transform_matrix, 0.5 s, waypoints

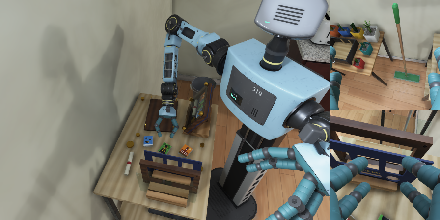R 342 -196 263, 47 65 -60, 85 -53 9, 39, tips 19 -28 131, 19 28 131, -19 28 131, -19 -28 131. L 414 289 706, 77 -26 -58, -47 -85 -24, 112, tips 19 66 131, 19 -66 131, -19 -66 131, -19 66 131. Base. Camera 635 346 1089, -33 -60 -73, -87 49 -2
right matrix: 0.258 0.846 0.467 0.342 0.552 -0.526 0.647 -0.196 0.793 0.091 -0.603 0.263; gripper: 0.039; thumb: 0.019 -0.028 0.131; index: 0.019 0.028 0.131; middle: -0.019 0.028 0.131; ring: -0.019 -0.028 0.131
left matrix: 0.436 -0.467 0.769 0.414 -0.454 -0.852 -0.260 0.289 0.777 -0.236 -0.583 0.706; gripper: 0.112; thumb: 0.019 0.066 0.131; index: 0.019 -0.066 0.131; middle: -0.019 -0.066 0.131; ring: -0.019 0.066 0.131
base: 0.000 0.000 0.000

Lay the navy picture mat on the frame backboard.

right matrix: -0.004 0.727 0.687 0.333 -0.004 -0.687 0.727 -0.191 1.000 0.000 0.005 0.139; gripper: 0.040
left matrix: 0.435 -0.467 0.770 0.414 -0.454 -0.852 -0.260 0.289 0.778 -0.237 -0.582 0.706
